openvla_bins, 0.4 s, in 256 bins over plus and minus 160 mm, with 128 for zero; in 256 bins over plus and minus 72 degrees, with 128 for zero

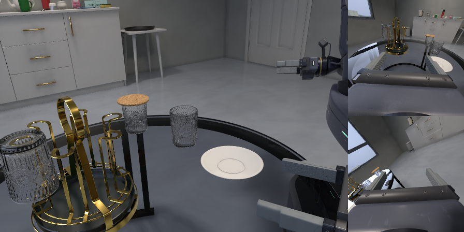R 399 -182 1028, -94 -3 35, 35 4 94, 110. L 149 98 385, -82 -12 56, 56 -32 76, 110. Camera 387, -4 -92 -39

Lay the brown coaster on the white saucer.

128 133 130 128 128 128 255 129 133 131 128 128 128 255
